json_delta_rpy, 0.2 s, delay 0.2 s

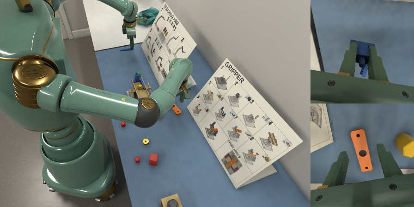R 559 -163 64, -1 0 -100, -97 -24 1, 50. L 470 309 88, -1 2 -100, -18 -98 -2, 19. Base. Camera 260 -754 847, 20 61 -77, 95 -31 0

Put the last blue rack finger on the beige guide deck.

{"left": {"position": {"x": -2.6, "y": -23.8, "z": 43.8}, "rotation": {"roll": -0.1, "pitch": 0.0, "yaw": -7.5}, "grip": 0.08}}
